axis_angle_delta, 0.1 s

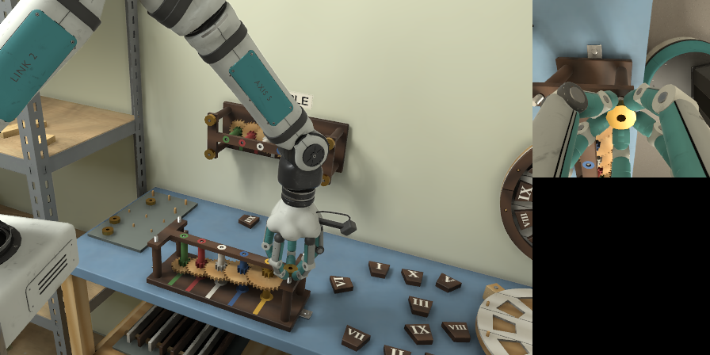R 337 -437 142, 0 0 -100, -39 92 0, 22, tips 0 -19 146, 17 -6 146, 11 15 146, -11 16 146, -17 -6 146. Base. Camera -422 -462 688, 90 10 -43, 14 -99 6

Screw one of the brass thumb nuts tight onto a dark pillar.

position: 0.1 0.0 -0.3; gripper: 0.7; thumb: 0.0 1.7 -1.0; index: -2.2 0.9 -1.4; middle: -1.3 -2.0 -1.5; ring: 1.3 -2.1 -1.5; little: 2.4 0.7 -1.5
base: 0.0 0.0 0.0
